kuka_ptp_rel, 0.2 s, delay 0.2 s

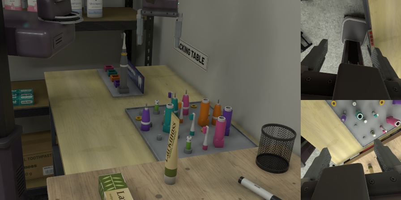R joints 96 5 21 119 1 34 -96, 32 -487 303, 0 0 -100, -1 -100 0, 94. L joints -17 8 8 128 0 37 17, 336 103 326, 0 0 -100, 0 -100 0, 94. Torso joints 873. Base. Camera -977 -586 549, 92 10 -39, 13 -99 5

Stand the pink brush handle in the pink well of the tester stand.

R: PTP_REL {A1 -0.03, A2 -0.08, A3 0.01, A4 0.08, A5 -0.01, A6 -0.02, A7 0.03}
L: PTP_REL {A1 0.08, A2 0.02, A3 0.00, A4 -0.01, A5 0.03, A6 -0.01, A7 -0.11}
SET_base({forward 9.0, left 1.7, turn_left 1.53})
